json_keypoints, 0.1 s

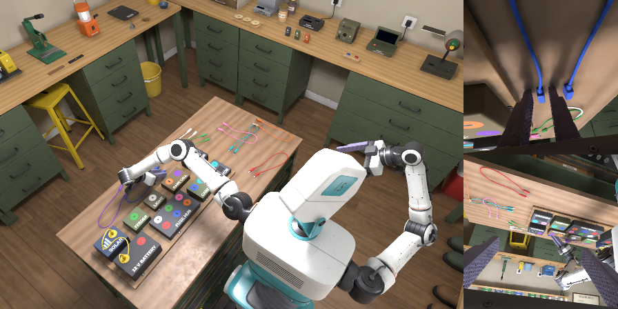R 382 20 381, -15 78 -61, -98 -19 0, 128. L 121 747 17, 71 3 -71, -4 100 0, 25. Base. Camera -456 -76 1325, 52 36 -77, 58 -82 1
{"right": {"points": [399.7, -72.6, 454.3, 454.6, 34.4, 380.8, 309.3, 6.4, 380.5]}, "left": {"points": [36.5, 743.3, 101.7, 120.5, 769.3, 17.0, 122.4, 724.8, 16.9]}, "base": [0.0, 0.0, 0.000]}

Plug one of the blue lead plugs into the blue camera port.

{"right": {"points": [399.7, -72.3, 454.3, 454.6, 34.8, 380.8, 309.3, 6.8, 380.5]}, "left": {"points": [36.4, 743.4, 100.7, 120.9, 757.1, 16.1, 121.8, 737.1, 16.0]}}
